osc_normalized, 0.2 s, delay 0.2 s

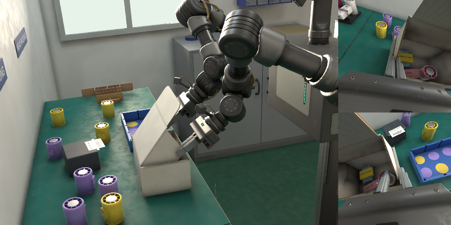R 545 -130 140, 78 -4 -63, -6 -100 -2, 27. L 550 79 133, 83 -1 -56, 0 -100 2, 2. Base. Camera 775 1085 697, -18 -91 -39, -97 22 -7

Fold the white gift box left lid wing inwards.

[-0.087, -0.082, 0.127, 0.028, 0.060, -0.090, -0.22, 0.000, 0.000, 0.000, 0.000, 0.000, 0.000, 0.95, 0.000, 0.000, 0.000]
